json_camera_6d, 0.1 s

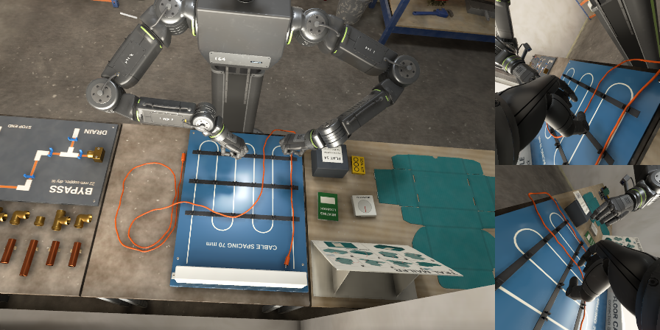R -48 -30 1149, -9 66 74, 100 7 6, 13, tips 14 22 91, 14 58 91, 5 36 62, -9 34 56, -18 33 50. L 148 -44 1164, -14 56 82, 91 40 -12, 12, tips 14 -22 91, 14 -57 92, 5 -36 63, -8 -34 55, -18 -33 50. Base. Camera 1137, 9 -45 -89
{"right": {"position": [-0.048, -0.030, 1.149], "rotation": [0.010, -0.746, 0.666, 0.996, 0.066, 0.058], "gripper": 0.013, "thumb": [0.014, 0.022, 0.091], "index": [0.014, 0.058, 0.091], "middle": [0.005, 0.036, 0.062], "ring": [-0.009, 0.034, 0.056], "little": [-0.018, 0.033, 0.050]}, "left": {"position": [0.148, -0.044, 1.164], "rotation": [0.392, -0.728, 0.562, 0.910, 0.398, -0.118], "gripper": 0.012, "thumb": [0.014, -0.022, 0.091], "index": [0.014, -0.057, 0.092], "middle": [0.005, -0.036, 0.063], "ring": [-0.008, -0.034, 0.055], "little": [-0.018, -0.033, 0.050]}, "base": [0.000, 0.000, 0.000]}

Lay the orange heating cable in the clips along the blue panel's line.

{"right": {"position": [-0.068, -0.019, 1.132], "rotation": [0.009, -0.741, 0.672, 0.996, 0.066, 0.060], "gripper": 0.013, "thumb": [0.014, 0.022, 0.091], "index": [0.014, 0.057, 0.091], "middle": [0.005, 0.036, 0.063], "ring": [-0.009, 0.034, 0.056], "little": [-0.018, 0.033, 0.050]}, "left": {"position": [0.148, -0.075, 1.170], "rotation": [0.436, -0.735, 0.519, 0.890, 0.435, -0.132], "gripper": 0.012, "thumb": [0.014, -0.022, 0.091], "index": [0.014, -0.057, 0.091], "middle": [0.005, -0.036, 0.062], "ring": [-0.008, -0.034, 0.056], "little": [-0.018, -0.033, 0.049]}, "base": [0.000, 0.000, 0.000]}
